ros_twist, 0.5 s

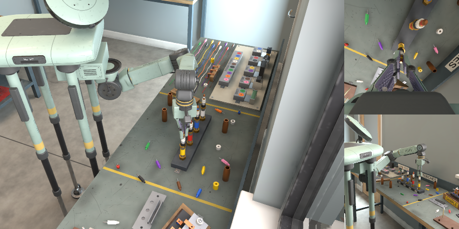R 545 -353 1025, 0 0 -100, 100 5 0, 6. Base. Camera 444 -1230 1854, 5 76 -64, 100 -6 0

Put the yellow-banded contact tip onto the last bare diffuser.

twist: {linear: {x: -0.002, y: -0.003, z: 0.000}, angular: {x: 0.00, y: 0.01, z: -2.21}}
gripper: {position: 0.004}
cmd_vel: {linear: {x: 0.000, y: 0.000}, angular: {z: 0.000}}
